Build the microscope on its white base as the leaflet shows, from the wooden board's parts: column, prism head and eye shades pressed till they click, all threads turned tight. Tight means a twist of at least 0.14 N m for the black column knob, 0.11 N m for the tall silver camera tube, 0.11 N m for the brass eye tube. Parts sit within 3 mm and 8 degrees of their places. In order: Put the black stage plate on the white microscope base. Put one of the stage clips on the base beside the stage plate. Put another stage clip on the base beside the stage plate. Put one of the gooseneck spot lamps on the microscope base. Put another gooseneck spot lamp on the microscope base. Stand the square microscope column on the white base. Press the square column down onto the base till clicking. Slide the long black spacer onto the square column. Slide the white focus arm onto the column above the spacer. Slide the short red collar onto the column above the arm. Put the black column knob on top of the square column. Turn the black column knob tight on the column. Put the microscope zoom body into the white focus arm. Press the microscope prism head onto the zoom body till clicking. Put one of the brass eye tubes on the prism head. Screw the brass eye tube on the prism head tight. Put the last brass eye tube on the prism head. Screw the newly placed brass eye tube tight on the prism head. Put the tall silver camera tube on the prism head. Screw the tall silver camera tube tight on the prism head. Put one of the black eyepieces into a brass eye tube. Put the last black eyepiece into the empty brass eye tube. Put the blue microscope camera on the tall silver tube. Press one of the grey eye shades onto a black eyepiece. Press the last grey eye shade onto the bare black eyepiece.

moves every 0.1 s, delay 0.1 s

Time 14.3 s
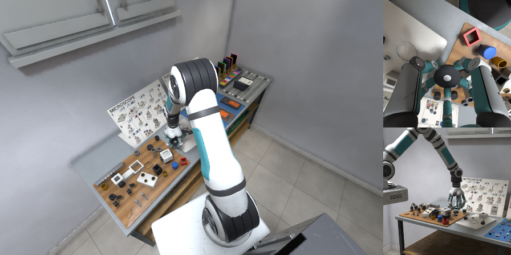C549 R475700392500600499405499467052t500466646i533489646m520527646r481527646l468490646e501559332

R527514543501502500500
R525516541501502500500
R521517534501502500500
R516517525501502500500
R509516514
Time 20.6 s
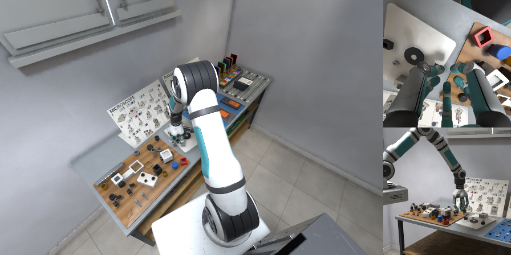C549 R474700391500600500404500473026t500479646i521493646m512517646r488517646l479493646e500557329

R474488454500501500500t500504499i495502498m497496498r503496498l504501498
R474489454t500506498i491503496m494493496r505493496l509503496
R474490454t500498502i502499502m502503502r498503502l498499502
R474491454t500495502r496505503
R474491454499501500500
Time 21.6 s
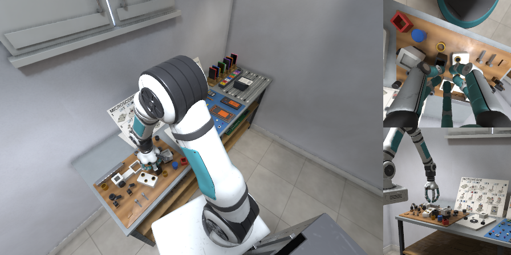C549 R447691344501600501403501475026t500479646i520493647m512517647r488517646l480493646e491545304

R474497454
R474498454
R475501455500501500500
R478505461
R483509469
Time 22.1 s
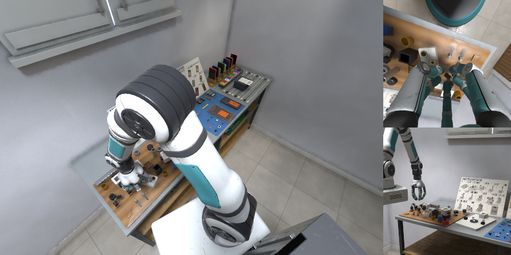C549 R432690319501600501403501477026t500479646i520493647m512517647r488517646l480493646e485544293

R490512481499500501500
R496517491
R500525498
R501530500
R501527500
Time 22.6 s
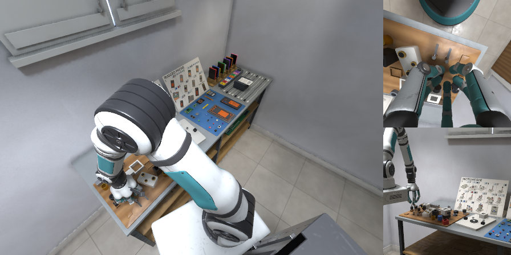C549 R426699310501600500403501477026t500479646i520493647m512517647r488517646l480493646e476549292

R501520500
R501510500
hold
hold
hold
hold
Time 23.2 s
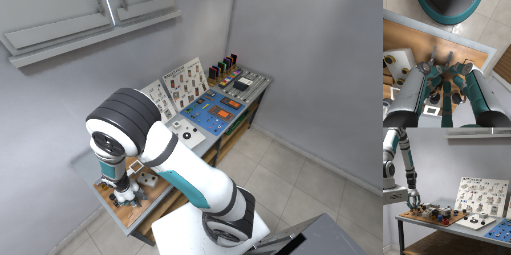C549 R427708310500600500403500477026t500479646i520493647m512517647r488517646l480493646e470555294

hold
hold
R502499500
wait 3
R502506500
R502513500
R502518500500499500500
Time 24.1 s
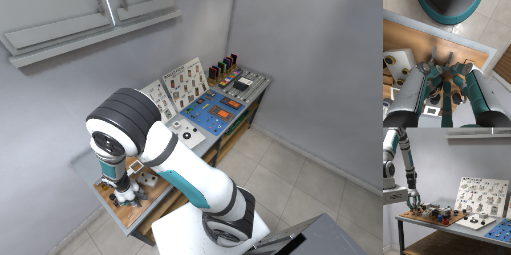C549 R427709310500600500403500477026t500479646i520493647m512517647r488517646l480493646e470555294

R502519499
R502515499
R501510500500500501500
R501505500
hold
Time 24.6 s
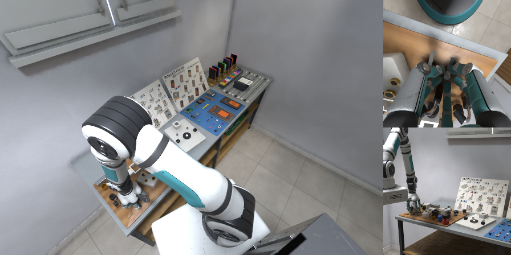C549 R427718310500600500403500476026t500479646i520493647m512517647r488517646l480493646e464561297

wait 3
R500499500t500503500i497501500m498497500r502497500l503501500
R500500500t500504500i495502500m497496500r503496500l504502500
Rt500504500m497496500l504502500
Rt500504500i495502500m497495500r503496500l505502500
Rt500504500i495502500m497495500r503496500l505501500
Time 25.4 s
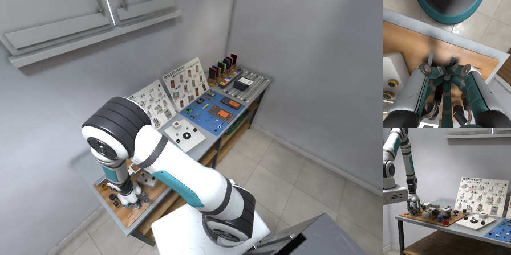C549 R427719310500600500403500476019t500482646i516495647m510514647r490514647l483495647e464562297

Rt500504500i495502500m497495500r503496500l505501500
Rt500505501i494502500m496495500r503495500l505502500
Rt500501499i496501498m497497498r502497498l503501498
Rt500505496i491503494m494492494r506493494l509503494
Rt500509493i485505490m491487489r509488490l514505490
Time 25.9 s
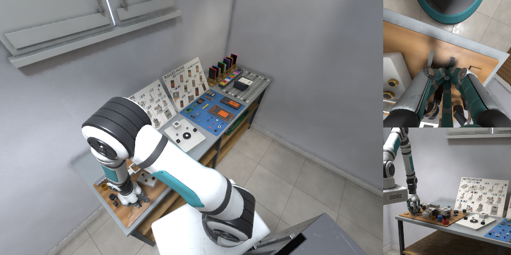C549 R427718310500600500403500476011t500486648i513496648m507510649r492510648l487496648e464561297

Rt500510494i484505489m490486489r510487490l516505490
Rr509488491l515505491
R501495500i485505490m491487490
R501489500
R502483501
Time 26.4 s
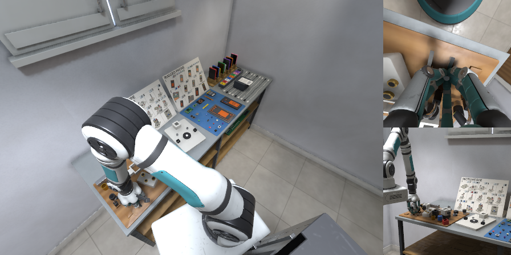C549 R427718310500600500403500476009t500487646i512496646m507509647r493509646l488496646e464561297

R503479503500502500500
R506476510500504500500
R512472521500506500500
R518472532500507500500
R521475540500508500500
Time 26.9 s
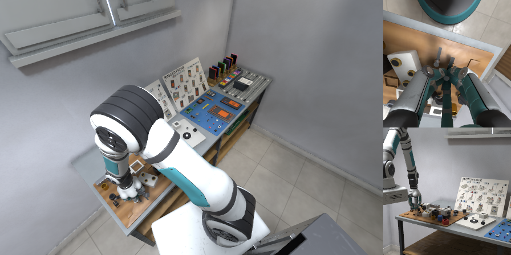C549 R429707315500600500402500482009t500487646i512496646m507509647r493509646l488496646e473553297

R523480544500509500500
R524483545500509500500
R525486546500508499500
R525488546501508499500
R525490547501509500500
